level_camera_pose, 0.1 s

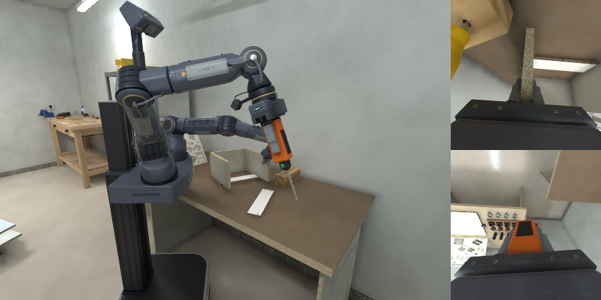R 139 154 574, 31 93 -21, 54 1 84, 42. L 242 459 1332, -25 77 59, -92 0 -39, 17. Base. Camera 597, 0 27 96, 100 1 0
R535539394531593479554501584042 L560615583475577559408500461017 B500500500

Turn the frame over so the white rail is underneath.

R535538394531593479554501584032 L561615583475577559408500462045
